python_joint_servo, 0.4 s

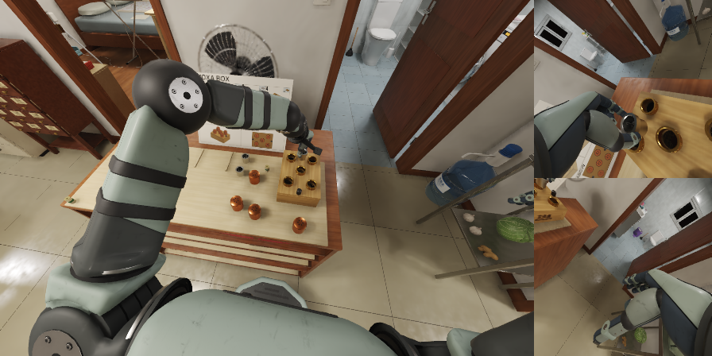R joints 157 1 -82 118 -66 -21 -30, 346 -461 287, 1 0 -100, 100 -4 1, 81, tips 13 -10 103, 18 89 104, 3 90 105, -11 90 102. L joints 127 -4 39 83 25 -8 -18, 593 -31 148, 0 0 -100, -92 39 0, 19, tips 13 -17 104, 13 -61 106, 5 -37 58, -9 -35 51. Torso joints 711. Base. Head 11 54. Camera 126 11 614, 57 11 -81, 19 -98 0
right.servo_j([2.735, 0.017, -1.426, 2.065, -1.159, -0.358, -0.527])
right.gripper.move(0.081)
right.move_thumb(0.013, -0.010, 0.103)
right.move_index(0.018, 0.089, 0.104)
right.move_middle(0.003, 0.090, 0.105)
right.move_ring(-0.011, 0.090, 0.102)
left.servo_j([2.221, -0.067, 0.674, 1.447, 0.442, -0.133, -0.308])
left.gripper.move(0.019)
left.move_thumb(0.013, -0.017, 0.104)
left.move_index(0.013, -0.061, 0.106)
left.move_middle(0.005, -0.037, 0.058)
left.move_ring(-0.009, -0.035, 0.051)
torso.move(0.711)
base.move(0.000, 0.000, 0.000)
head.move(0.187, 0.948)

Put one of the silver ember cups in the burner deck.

right.servo_j([2.736, 0.013, -1.428, 2.069, -1.159, -0.360, -0.527])
left.servo_j([2.131, -0.210, 0.675, 1.206, 0.465, -0.226, -0.297])
left.gripper.move(0.004)
left.move_thumb(0.013, -0.021, 0.104)
left.move_index(0.013, -0.057, 0.105)
